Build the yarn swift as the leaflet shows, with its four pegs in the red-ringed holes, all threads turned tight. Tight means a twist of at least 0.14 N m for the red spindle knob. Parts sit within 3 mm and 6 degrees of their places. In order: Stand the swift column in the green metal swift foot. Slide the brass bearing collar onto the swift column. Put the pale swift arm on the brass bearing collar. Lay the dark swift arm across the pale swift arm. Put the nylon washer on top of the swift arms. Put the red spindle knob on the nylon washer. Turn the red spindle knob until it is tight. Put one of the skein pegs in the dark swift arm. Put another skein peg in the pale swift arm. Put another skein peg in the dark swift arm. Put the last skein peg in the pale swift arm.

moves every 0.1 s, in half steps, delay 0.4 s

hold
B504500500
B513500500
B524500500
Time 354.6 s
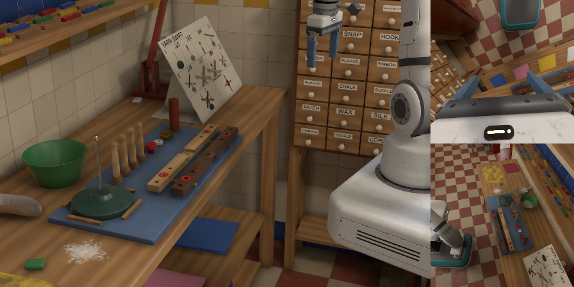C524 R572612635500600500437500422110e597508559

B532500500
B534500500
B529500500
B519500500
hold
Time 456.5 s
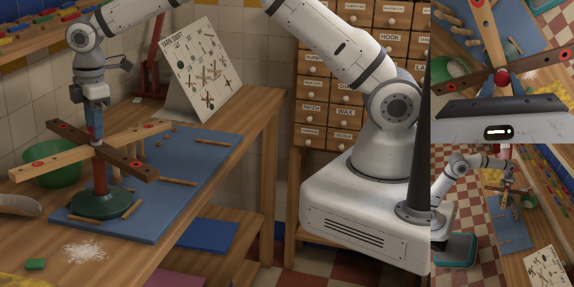C524 R430632561500600500533500406034e515540551

R503500500500610500500
R503500500500610500500
R503500500500610500500
R501500499500610500500
R501500499500610500500
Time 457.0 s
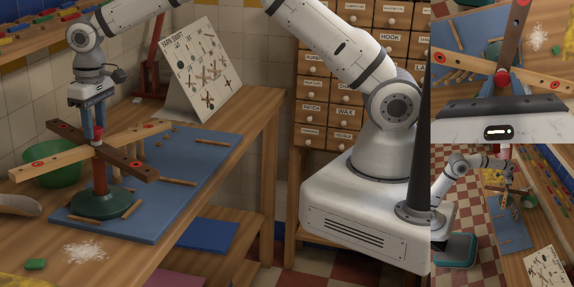C524 R430632561500600500437500422034e516540551

R501500499500610500500
R501500499500610500500
R501500499500612500500
R501500499500612500500
R500500500500610500500
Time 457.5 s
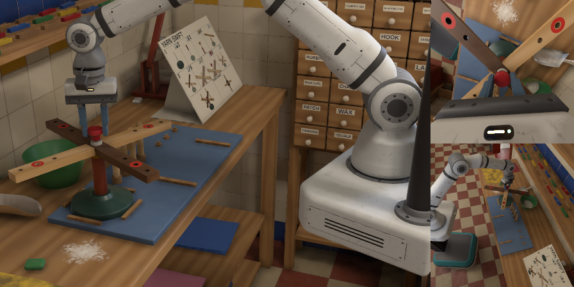C524 R430632561500600500401500511034e516540551

R500500500500610500500
R500500500500604500500
R500500500500566500500
hold
R500500500500504500500
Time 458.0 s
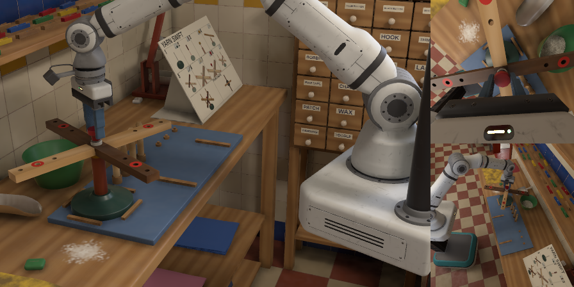C524 R430632561501600500457500590034e515540551

hold
hold
R500500500500500500511
hold
hold
hold
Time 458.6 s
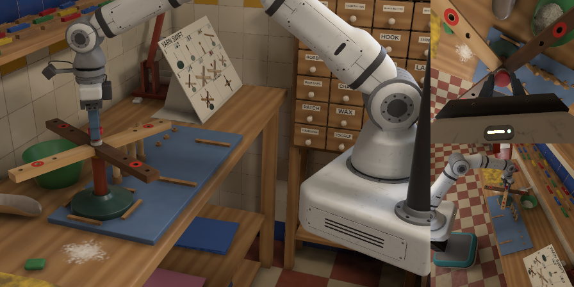C524 R430632561501600500485500599034e515540551

R500498500500492500500
R500498500500454500500
R500500500500414500500
R500500500500394500500
R501500499500390500500
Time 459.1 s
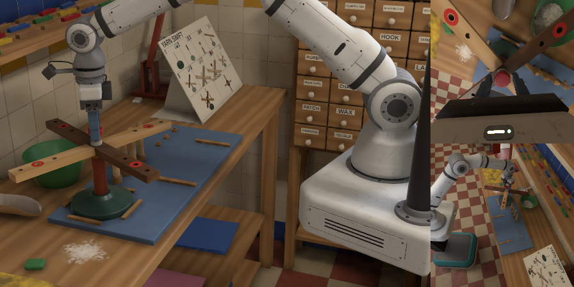C524 R430632561501600500484500599045e515540551

R501500499500390500500
R500498500500390500500
R500498500500390500500
R501500501499390499500
R501500501499390499500
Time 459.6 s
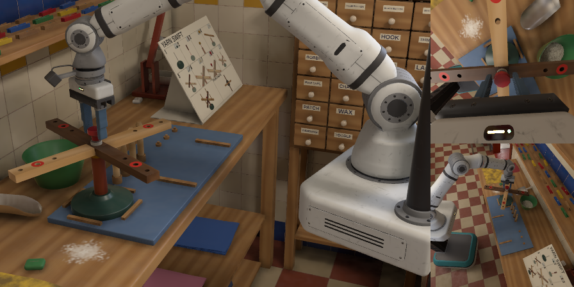C524 R430632561500600500417500556045e516540551

R500500500500390500500
R500500500500390500500
R501500499500390500500
R500500500500390500500
R500498500500390500500
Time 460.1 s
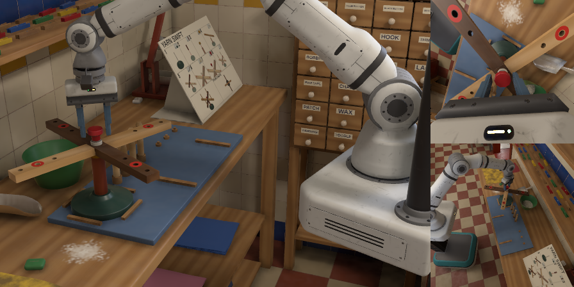C524 R430632561501600500408500460045e516540551

R500498500501390499500
R500500500500390500500
R500500500500390500500
R500500500500390500500
R501500499500390500500
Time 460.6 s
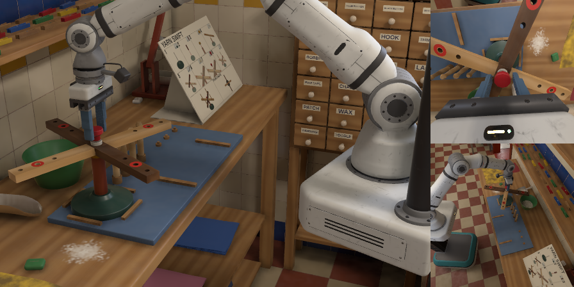C524 R430632561500600500485500401045e515540551

R501500499500390500500
R500498500500388500500
R500498500500388500500
R500500500500390500500
R500500500500390500500
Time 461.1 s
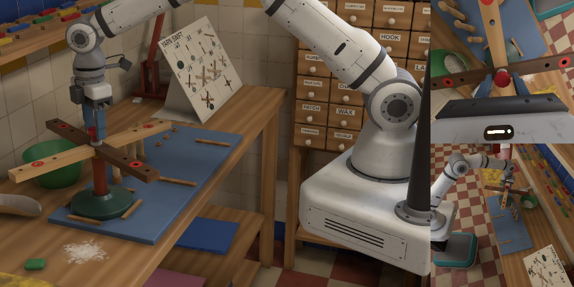C524 R430632561500600500575500434045e516540551

R500500500500390500500
R500500500500390500500
R500500500500390500500
R501498501500398500500
R500498500500434500500
